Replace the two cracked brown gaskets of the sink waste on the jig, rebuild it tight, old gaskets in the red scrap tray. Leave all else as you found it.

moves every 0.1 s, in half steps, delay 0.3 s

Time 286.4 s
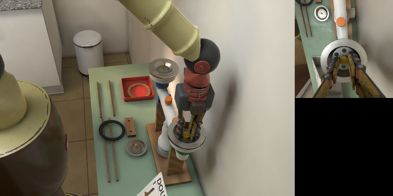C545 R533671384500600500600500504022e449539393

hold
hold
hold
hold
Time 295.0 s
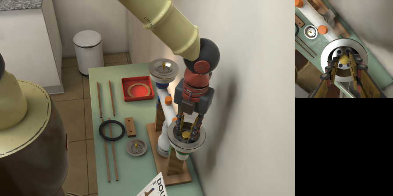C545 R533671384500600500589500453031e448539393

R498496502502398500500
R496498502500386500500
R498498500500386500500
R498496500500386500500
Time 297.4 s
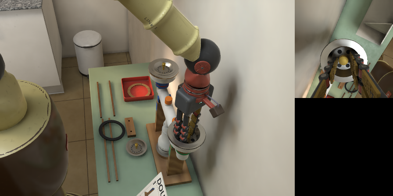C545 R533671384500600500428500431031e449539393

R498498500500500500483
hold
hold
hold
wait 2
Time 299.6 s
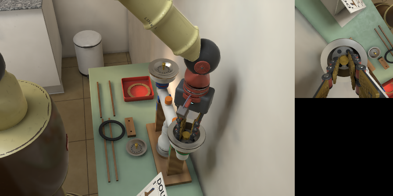C545 R534671384500600500414500552022e448539393

R496496500500616500500
R496496500498616500500
R496496500498616500500
R496496500498616500500
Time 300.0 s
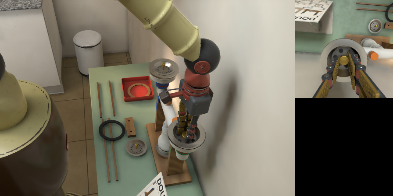C545 R534671384500600500479500598022e449539393

R496496500500616500500
R496496500500616500500
R496494500498616502500
R496494500498616502500
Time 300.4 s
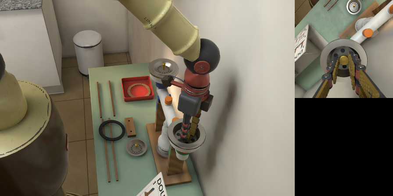C545 R533671384500600500557500582022e448539393

R496494500500616500500
R496494500500616500500
R496494500498590500500
R496494500498546500500
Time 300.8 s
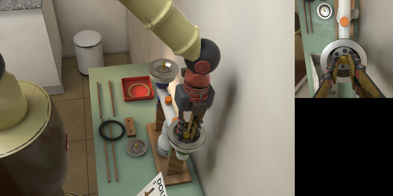C545 R533671384500600500599500514022e449539393

R496494500500514500500
R496494500500502500500
hold
R496494500500498500510
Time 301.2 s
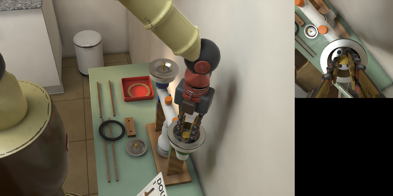C545 R533671384500600500590500456022e448539393

R496494500500498500509
hold
hold
hold
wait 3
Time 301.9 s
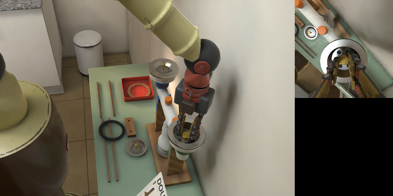C545 R533671384500600500589500453022e448539393

R500500500500476500500
R500498500500432500500
R498496500500398500500
R496496502500386500500
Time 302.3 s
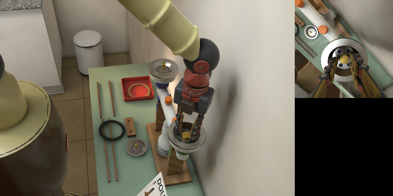C545 R533671384500600500589500454031e448539393

R496496502500386500500
R496496500500386500500
R498496500502384500500
R498498500502384500500
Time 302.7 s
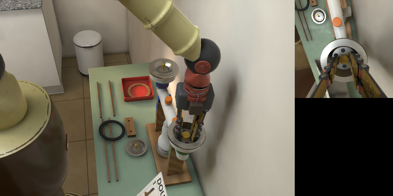C545 R533671384500600500600500503031e449539393

R498498500500384500500
R498496500500386500500
R498496502500386500500
R498496500502386500500
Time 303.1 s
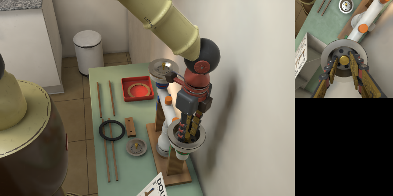C545 R533671384500600500558500581031e449539393

R496498500502384500500
R498496500500384500500
R498496502500384500500
R498496502500386500500
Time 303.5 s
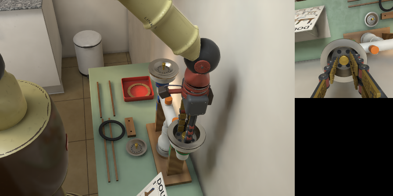C545 R533671384500600500481500598031e449539393

R496498500502386500500
R496498500502386500500
R498496500500384498500
R498496500500384498500
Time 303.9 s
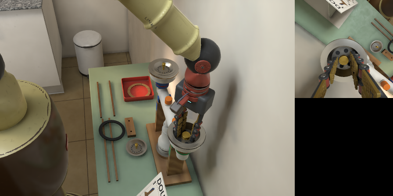C545 R533671384500600500415500553031e449539393

R496496502500386500500
R496498502500386500500
R498496502502410500500
R498496500502452500500
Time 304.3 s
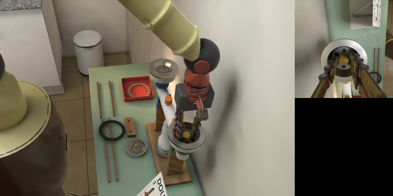C545 R533671384500600500403500474031e448539393

R498496500500486500500
hold
R496498500500502500483
hold
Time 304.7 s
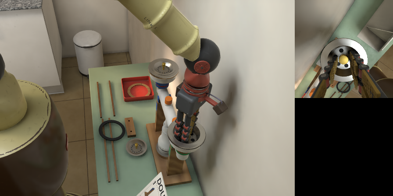C545 R533671384500600500436500423031e449539393

R498496500
hold
hold
hold
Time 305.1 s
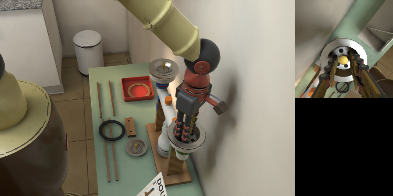C545 R533671384500600500436500423031e449539393

hold
hold
hold
hold
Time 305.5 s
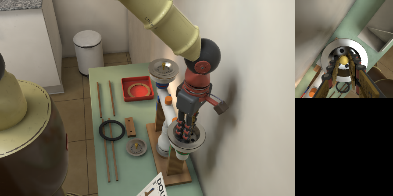C545 R533671384500600500436500423023e449539393

R496496500500524500500
R496496500498566500500
R496496498498600500500
R496496498498614500500
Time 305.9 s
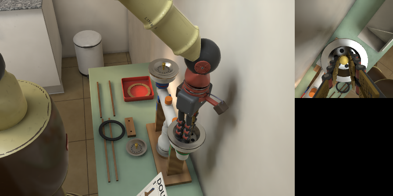C545 R533671384500600500436500423022e449539393

R496496498500618500500
R496496500498616500500
R494496499498616500500
R494496499500616500500
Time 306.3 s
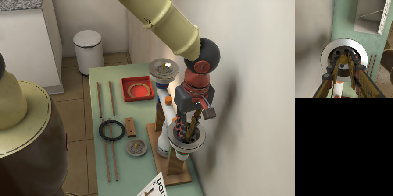C545 R534671384500600500404500473022e448539393

R494496499500616500500
R494496499500616500500
R494496499500616502500
R494496499500616502500
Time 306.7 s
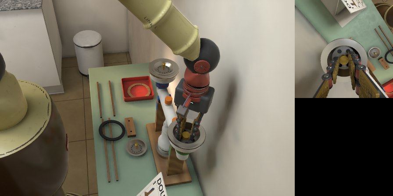C545 R534671384501600500414500552022e448539393

R494496499498616502500
R494496499498616500500
R496496500500616500500
R496496500500616500500
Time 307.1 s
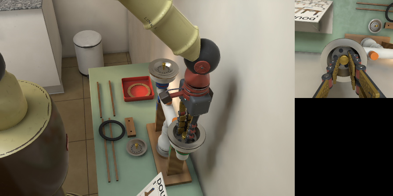C545 R534671384500600500469500595022e448539393

R496496500500616502500
R496496500500616502500
R496496500498618500500
R496496500498616500500
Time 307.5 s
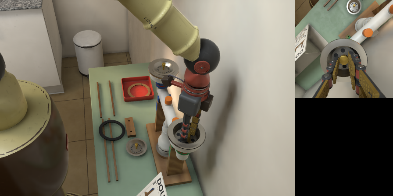C545 R533671384500600500557500582022e448539393

R496496500498616500500
R496496500500616500500
R496496500500592500500
R496496500500548502500
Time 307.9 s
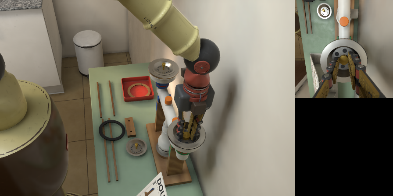C545 R533671384500600500599500514022e448539393

hold
hold
hold
R496496500500498500510
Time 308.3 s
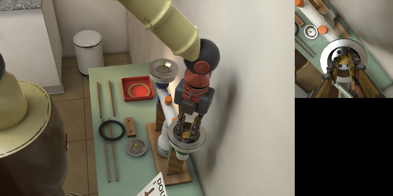C545 R533671384500600500589500454022e448539393

R496496500500498500509
hold
hold
hold
hold
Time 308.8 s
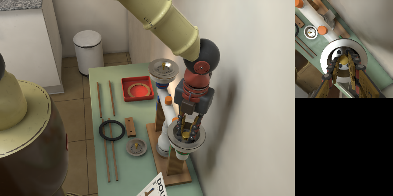C545 R533671384500600500589500454022e448539393

hold
hold
R498496500500476500500
R498496500500432500500
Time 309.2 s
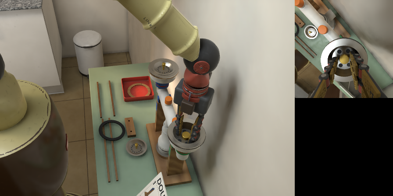C545 R533671384500600500589500454031e448539393

R498496500500398500500
R498496502500386500500
R496496502500386500500
R496496500502386500500
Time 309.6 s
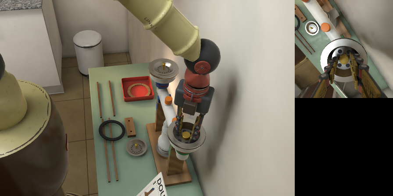C545 R533671384500600500594500465031e449539393

R498498500502386500500
R498498500500384500500
R498496500500384500500
R498496500500384500500
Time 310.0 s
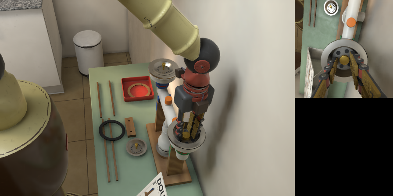C545 R533671384500600500586500551031e448539393

R498496500502386500500
R496498502502386500500
R498496500500386500500
R498496500500384500500
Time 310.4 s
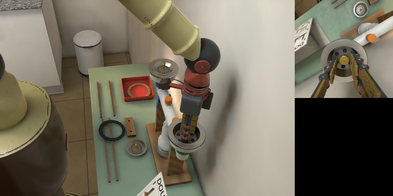C545 R533671384500600500531500595031e449539393

R498496502500384500500
R496498502502386500500
R496498500502386500500
R498496500500386500500
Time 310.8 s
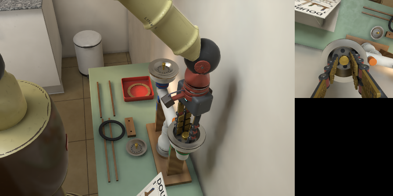C545 R533671384500600500443500582031e449539393

R498496500500384498500
R498496502502384498500
R496496500502384500500
R498496500500386500500
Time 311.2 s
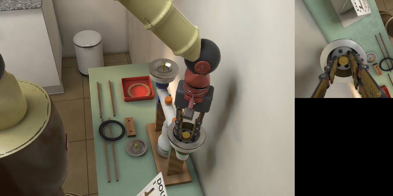C545 R533671384500600500401500515031e449539393

R498498500500410500500
R498498502500454500500
R496496502500486500500
hold
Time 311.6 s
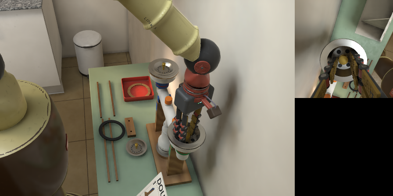C545 R533671384500600500422500438031e449539393

R496496500500500500483
hold
hold
hold
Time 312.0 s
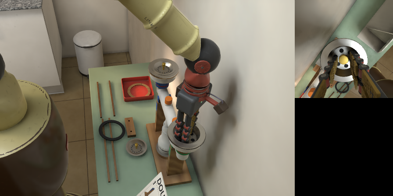C545 R533671384500600500437500423031e449539393

hold
hold
hold
hold
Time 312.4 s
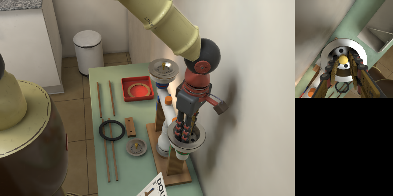C545 R533671384500600500436500423026e449539393

hold
hold
R496496498500526500500
R496496498500568500500
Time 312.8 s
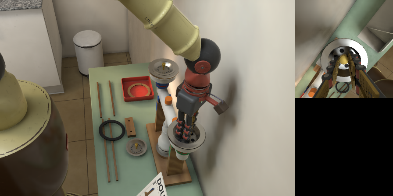C545 R533671384500600500436500423022e449539393

R496496498498602500500
R496496498498614500500
R496496498498616500500
R496496498498616500500
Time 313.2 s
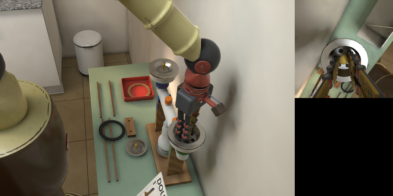C545 R533671384500600500422500438022e449539393

R496496498498616500500
R494496497500616500500
R494496497500618500500
R494496497500618500500
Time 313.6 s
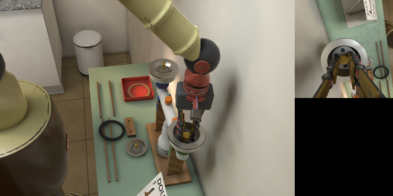C545 R534671384500600500401500513022e448539393

R494496499498616502500
R494496499498616502500
R494496499500616502500
R494496499500616500500
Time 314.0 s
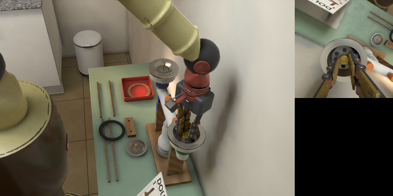C545 R534671384501600500434500575022e448539393

R494496499500616500500
R494496499500618500500
R496496500500618500500
R496496500500616500500
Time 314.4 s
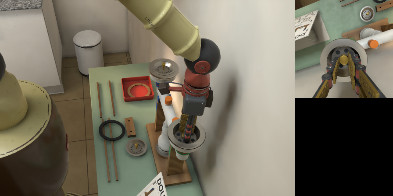C545 R534671384500600500509500600022e448539393

R496496500500616502500
R496496500498616502500
R496496500498618500500
R496496500498616500500
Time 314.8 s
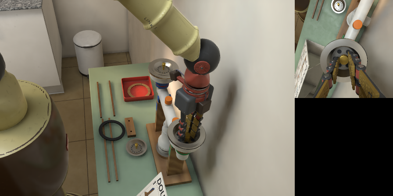C545 R533671384500600500585500553022e448539393

R496496500500592500500
R496496500500548500500
hold
hold
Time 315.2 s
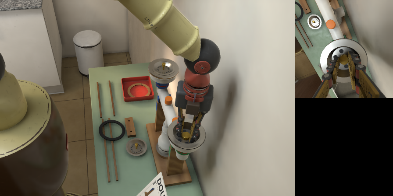C545 R533671384500600500596500474022e449539393

R496496500500500500510
R496496500500500500509
hold
hold
hold
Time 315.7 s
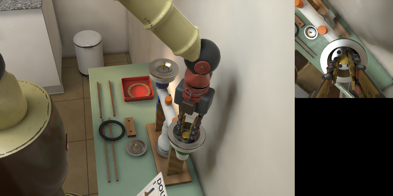C545 R533671384500600500589500453022e448539393

hold
R500496502500492500500
R500496502500454500500
R498496500500412500500
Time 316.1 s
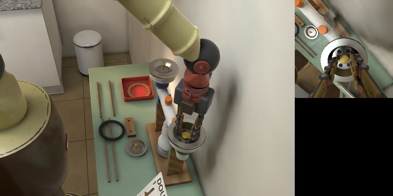C545 R533671384500600500589500454031e448539393

R496496500500390500500
R496496500500386500500
R496496500500384500500
R498498500502384500500
